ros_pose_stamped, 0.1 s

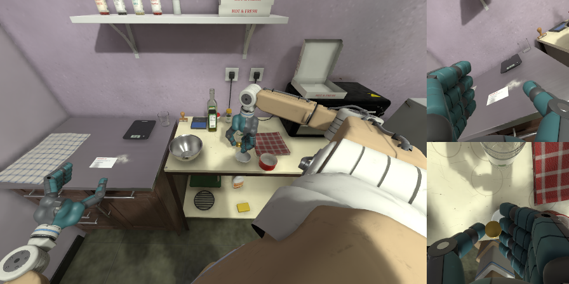R 390 -561 113, 4 -3 -100, -80 -60 -2, 24, tips 0 -36 180, 43 13 184, 14 13 184, -14 13 184, -43 13 184. L 673 69 133, 77 -63 -4, -55 -64 -54, 95, tips 0 62 180, 43 -59 183, 14 -59 183, -14 -59 183, -43 -59 183. Camera 78 -63 641, 53 -51 -68, -69 -72 0
right_pose: {position: {x: 0.3900, y: -0.5614, z: 0.1135}, orientation: {x: 0.894, y: -0.448, z: 0.027, w: 0.003}}
right_gripper: {position: 0.0240}
right_thumb: {thumb_x: 0.0000, thumb_y: -0.0364, thumb_z: 0.1802}
right_index: {index_x: 0.0427, index_y: 0.0134, index_z: 0.1838}
right_middle: {middle_x: 0.0142, middle_y: 0.0135, middle_z: 0.1838}
right_ring: {ring_x: -0.0142, ring_y: 0.0134, ring_z: 0.1838}
right_little: {little_x: -0.0427, little_y: 0.0134, little_z: 0.1838}
left_pose: {position: {x: 0.6734, y: 0.0692, z: 0.1328}, orientation: {x: 0.582, y: -0.424, z: 0.693, w: 0.041}}
left_gripper: {position: 0.0952}
left_thumb: {thumb_x: 0.0000, thumb_y: 0.0624, thumb_z: 0.1804}
left_index: {index_x: 0.0427, index_y: -0.0587, index_z: 0.1835}
left_middle: {middle_x: 0.0142, middle_y: -0.0587, middle_z: 0.1835}
left_ring: {ring_x: -0.0142, ring_y: -0.0587, ring_z: 0.1835}
left_little: {little_x: -0.0427, little_y: -0.0587, little_z: 0.1835}

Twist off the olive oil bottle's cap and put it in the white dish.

right_pose: {position: {x: 0.3666, y: -0.5664, z: 0.0823}, orientation: {x: 0.890, y: -0.457, z: 0.009, w: 0.000}}
right_gripper: {position: 0.0094}
right_thumb: {thumb_x: 0.0000, thumb_y: -0.0255, thumb_z: 0.1777}
right_index: {index_x: 0.0427, index_y: 0.0084, index_z: 0.1820}
right_middle: {middle_x: 0.0142, middle_y: 0.0084, middle_z: 0.1820}
right_ring: {ring_x: -0.0142, ring_y: 0.0084, ring_z: 0.1820}
right_little: {little_x: -0.0427, little_y: 0.0084, little_z: 0.1820}
left_pose: {position: {x: 0.6728, y: 0.0693, z: 0.1332}, orientation: {x: 0.582, y: -0.424, z: 0.693, w: 0.040}}
left_gripper: {position: 0.0953}
left_thumb: {thumb_x: 0.0000, thumb_y: 0.0618, thumb_z: 0.1804}
left_index: {index_x: 0.0427, index_y: -0.0586, index_z: 0.1839}
left_middle: {middle_x: 0.0142, middle_y: -0.0586, middle_z: 0.1839}
left_ring: {ring_x: -0.0142, ring_y: -0.0586, ring_z: 0.1839}
left_little: {little_x: -0.0427, little_y: -0.0586, little_z: 0.1839}
